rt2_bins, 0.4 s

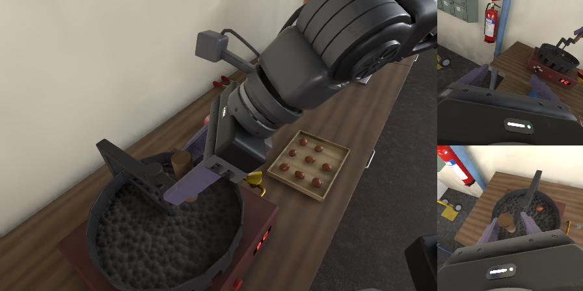R 619 -258 343, 66 -12 -74, -19 -98 0, 56. L 450 254 229, 82 -46 -35, -47 -88 7, 110. Camera 578 -26 616, -5 -72 -69, -99 13 -5

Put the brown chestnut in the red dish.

0 101 131 154 128 128 128 125 128 128 128 128 128 128 0
